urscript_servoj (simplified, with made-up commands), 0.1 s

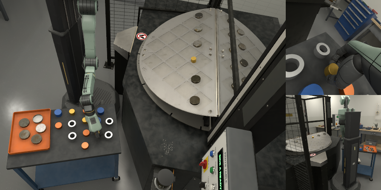R joints 65 14 86 13 -66 -23, 386 -501 746, 0 0 -100, 72 -69 0, 31, tips 19 31 148, 31 80 150, 7 80 149, -13 49 72. Torso joints 624. Base. Camera 842 -1142 2292, -15 56 -81, 92 39 9
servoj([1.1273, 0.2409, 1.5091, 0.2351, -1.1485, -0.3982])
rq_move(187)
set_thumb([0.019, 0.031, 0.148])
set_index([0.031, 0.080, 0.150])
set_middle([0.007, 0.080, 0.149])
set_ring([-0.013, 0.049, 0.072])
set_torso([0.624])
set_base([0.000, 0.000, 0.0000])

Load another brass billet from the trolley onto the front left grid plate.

servoj([1.1235, 0.2444, 1.5966, 0.2244, -1.2338, -0.3722])
rq_move(219)
set_thumb([0.024, 0.066, 0.136])
set_index([0.028, 0.061, 0.144])
set_middle([0.007, 0.063, 0.142])
set_ring([-0.013, 0.050, 0.069])
